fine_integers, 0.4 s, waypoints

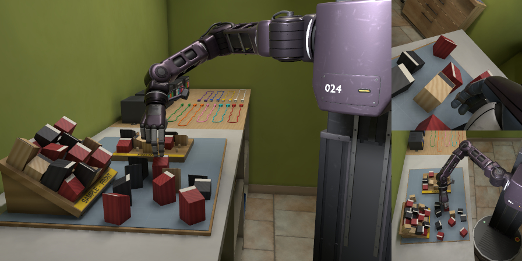R 256 -428 100, 0 0 -100, 77 64 0, 51, tips 13 7 105, 20 71 105, 6 71 105, -8 33 55, -18 33 50. Base. Camera 877 276 393, -71 -66 -25, -67 74 -2
25621,-42794,10018,13305,28453,-30,5127,1311,719,10458,2036,7087,10524,574,7124,10535,-839,3343,5503,-1807,3261,4999,0,0,0

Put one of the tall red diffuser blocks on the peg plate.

25618,-42917,6216,13354,28396,45,4145,1211,1219,10458,2036,6472,10526,573,6515,10540,-841,3348,5430,-1784,3263,5004,1,1,-1
